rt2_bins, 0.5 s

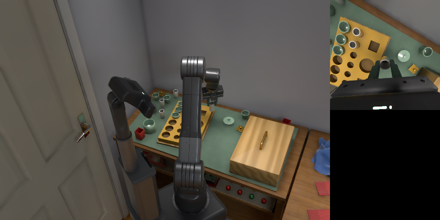R 477 433 162, 8 16 -98, 91 -41 1, 29. Base. Camera -374 -778 1445, 31 68 -66, 87 -49 -9

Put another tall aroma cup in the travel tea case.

0 52 175 126 128 128 128 206 128 128 128
